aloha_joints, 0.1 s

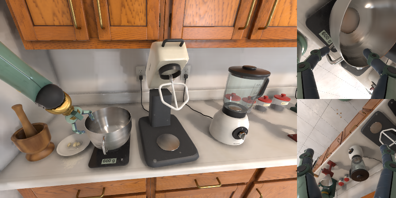R joints 125 16 -96 83 123 -98 -22, 359 5 642, 0 0 -100, 0 100 0, 83, tips 0 -50 96, 0 49 97. L joints 22 87 -83 88 -165 7 84, 243 478 204, 46 9 -88, 87 18 47, 43, tips 0 27 96, 0 -27 97. Torso joints 742. Camera 99 61 506, 68 57 -46, 64 -77 0
[0.392, 1.516, -1.450, 1.533, -2.873, 0.116, 1.472, 0.52, 0.000, 0.027, 0.096, 0.000, -0.027, 0.097, 2.189, 0.277, -1.679, 1.447, 2.152, -1.708, -0.391, 1.00, 0.000, -0.050, 0.096, 0.000, 0.049, 0.097, 0.742]

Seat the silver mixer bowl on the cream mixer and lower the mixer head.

[0.275, 1.440, -1.337, 1.440, -2.894, 0.097, 1.477, 0.40, 0.000, 0.022, 0.096, 0.000, -0.022, 0.097, 2.189, 0.276, -1.679, 1.446, 2.152, -1.708, -0.391, 1.00, 0.000, -0.049, 0.096, 0.000, 0.049, 0.097, 0.742]
